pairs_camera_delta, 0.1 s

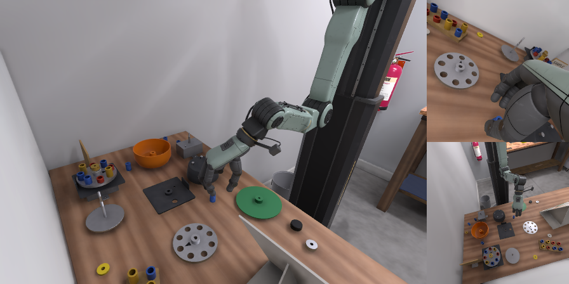R 23 140 695, -4 88 48, -98 5 -17, 34, tips 20 29 149, 30 83 150, 8 83 149, -13 48 80. Base. Camera 1401, 3 -88 -48

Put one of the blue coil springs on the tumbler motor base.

position x=-7 y=-3 z=+10 rotation rx=+0.1 ry=-1.3 rz=-0.7 grip=+1 thumb thumb_x=+0 thumb_y=+0 thumb_z=+0 index index_x=+0 index_y=+0 index_z=+0 middle middle_x=+0 middle_y=+0 middle_z=+0 ring ring_x=+0 ring_y=+0 ring_z=+0
